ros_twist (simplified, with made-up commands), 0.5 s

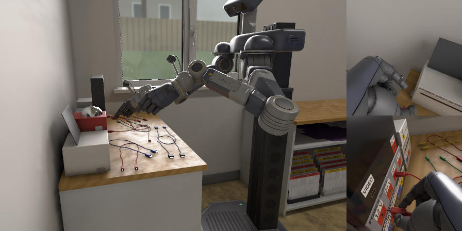R 677 -106 883, 73 3 -69, 4 -100 0, 2, tips 16 35 124, 16 58 125, 6 45 63, -10 43 56, -22 42 51. L 528 269 997, 56 -47 -69, -65 -76 -1, 18, tips 15 -24 124, 16 -70 125, 6 -43 75, -10 -40 66, -22 -39 60. Base. Camera 518 1121 1175, -11 -97 -23, -99 12 0

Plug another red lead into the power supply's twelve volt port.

right_twist: {linear: {x: 0.011, y: 0.001, z: -0.035}, angular: {x: 0.00, y: 0.00, z: -0.01}}
right_gripper: {position: 0.000}
right_thumb: {thumb_x: 0.000, thumb_y: 0.000, thumb_z: 0.000}
right_index: {index_x: 0.000, index_y: 0.000, index_z: 0.000}
right_middle: {middle_x: 0.000, middle_y: 0.000, middle_z: 0.000}
right_ring: {ring_x: 0.000, ring_y: 0.000, ring_z: 0.000}
right_little: {little_x: 0.000, little_y: 0.000, little_z: 0.000}
left_twist: {linear: {x: 0.000, y: -0.001, z: 0.000}, angular: {x: 0.00, y: 0.00, z: 0.00}}
left_gripper: {position: 0.018}
left_thumb: {thumb_x: 0.000, thumb_y: 0.000, thumb_z: 0.000}
left_index: {index_x: 0.000, index_y: 0.000, index_z: 0.000}
left_middle: {middle_x: 0.000, middle_y: 0.000, middle_z: 0.000}
left_ring: {ring_x: 0.000, ring_y: 0.000, ring_z: 0.000}
left_little: {little_x: 0.000, little_y: 0.000, little_z: 0.000}
cmd_vel: {linear: {x: 0.000, y: 0.000}, angular: {z: 0.000}}
